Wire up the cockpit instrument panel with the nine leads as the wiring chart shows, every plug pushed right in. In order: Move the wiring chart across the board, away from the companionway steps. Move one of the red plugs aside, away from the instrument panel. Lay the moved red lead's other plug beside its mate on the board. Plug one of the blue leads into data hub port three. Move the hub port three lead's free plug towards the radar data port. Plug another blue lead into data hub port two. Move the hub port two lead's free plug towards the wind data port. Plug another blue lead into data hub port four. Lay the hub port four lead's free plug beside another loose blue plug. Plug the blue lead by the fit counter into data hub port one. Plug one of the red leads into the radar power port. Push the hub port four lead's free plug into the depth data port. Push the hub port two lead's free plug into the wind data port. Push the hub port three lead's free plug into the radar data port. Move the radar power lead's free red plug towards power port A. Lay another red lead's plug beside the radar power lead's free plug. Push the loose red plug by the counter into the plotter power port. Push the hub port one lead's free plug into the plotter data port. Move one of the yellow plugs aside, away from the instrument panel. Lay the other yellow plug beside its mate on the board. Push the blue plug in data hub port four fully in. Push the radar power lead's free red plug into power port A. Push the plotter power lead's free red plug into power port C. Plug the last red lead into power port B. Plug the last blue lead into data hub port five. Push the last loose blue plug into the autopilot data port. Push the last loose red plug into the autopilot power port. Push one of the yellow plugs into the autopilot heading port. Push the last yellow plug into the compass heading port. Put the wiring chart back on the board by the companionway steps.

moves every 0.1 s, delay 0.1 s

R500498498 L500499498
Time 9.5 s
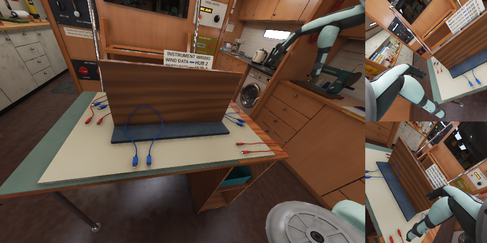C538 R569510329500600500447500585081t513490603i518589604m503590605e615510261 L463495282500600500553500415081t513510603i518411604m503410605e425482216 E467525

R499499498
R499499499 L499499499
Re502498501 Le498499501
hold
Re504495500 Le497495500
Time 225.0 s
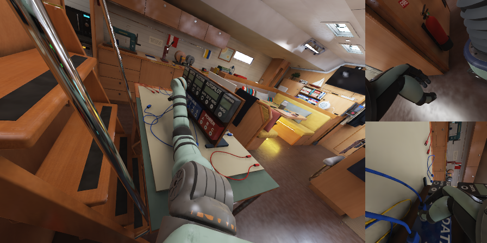C531 R527581446561576522469498595002t515531604i513554605m506538553e526580353 L483716143500600500590500456023t512478604i518443605m504443605e532607120 E425527

hold
R501499499
R499499498t499513495i502485495
R497498497
R495498496
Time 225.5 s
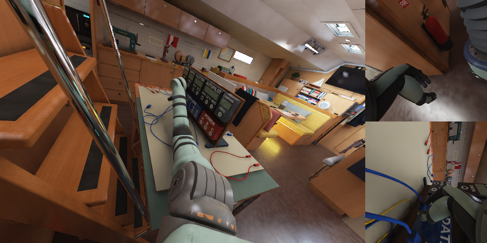C531 R526581446561576522469498595002t514531604i513554605m506538553e526580353 L482716143500600500590500456023t512478604i518443605m504443605e532607120 E425527

R494498496
R496498497
hold
hold
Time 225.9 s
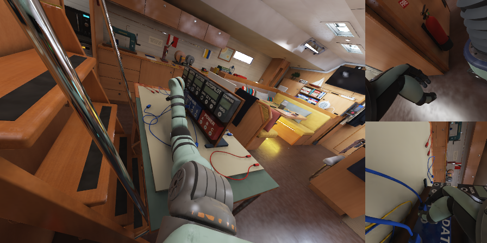C531 R524581445561576521469498595003t513531604i513554605m506538553e525581353 L482716143500600500590500456023t512478604i518443605m504443605e532607120 E425527

hold
hold
hold
R501497499499498500500
R503497499498496500500
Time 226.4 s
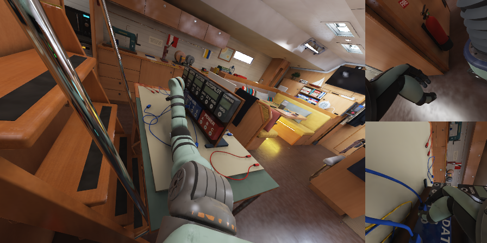C531 R524581445561576521469498595003t513531604i513554605m506538553e524581353 L482716143500600500590500456023t512478604i518443605m504443605e532607120 E425527

R505497499498495499500
R505497500499496499500
R505498501
R506498501
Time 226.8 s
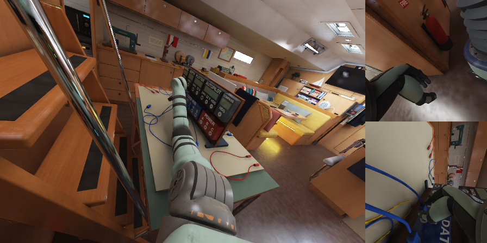C531 R525581445560576523463501593003t513531604i513554605m506538553e526581353 L482716143500600500590500456023t512478604i518443605m504443605e532607120 E425527

R505498500
R504498500
hold
hold
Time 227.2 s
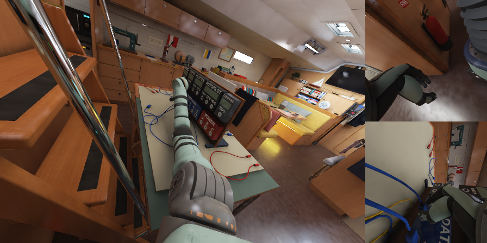C531 R527581446560576523463501593002t513531604i513554605m506538553e527580353 L482716143500600500590500456023t512478604i518443605m504443605e532607120 E425527

R502498499t499514495
hold
hold
hold
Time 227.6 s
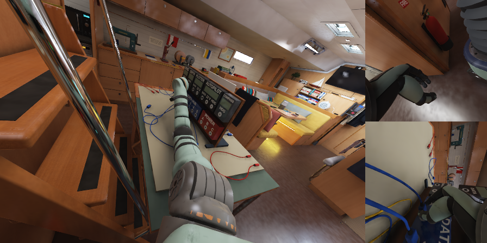C531 R527581446560576523463501593003t513531604i513554605m506538553e527580353 L482716143500600500590500456023t512478604i518443605m504443605e532607120 E425527

hold
R501498498
Rt501523489i504476489m500500501
R503499498t504532481i507467481
